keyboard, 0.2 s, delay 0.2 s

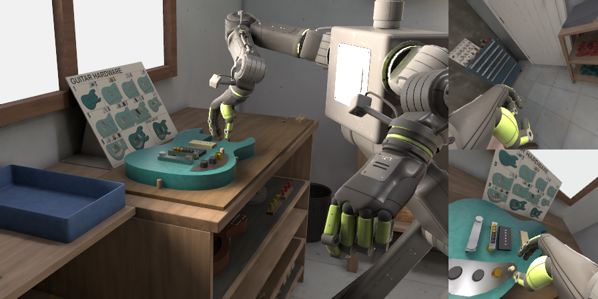R -1 374 1380, 0 100 0, -59 0 81, 31, tips 15 24 125, 25 70 126, 7 71 126, -10 40 63, -21 39 57. L 170 310 565, 0 100 0, 82 0 58, 11, tips 17 -28 106, 17 -65 108, 7 -44 74, -10 -40 66, -21 -39 59. Base. Camera 496, 0 29 96, 100 -1 0

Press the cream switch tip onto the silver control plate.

R> r30 e2 z14 ring 0 0 2
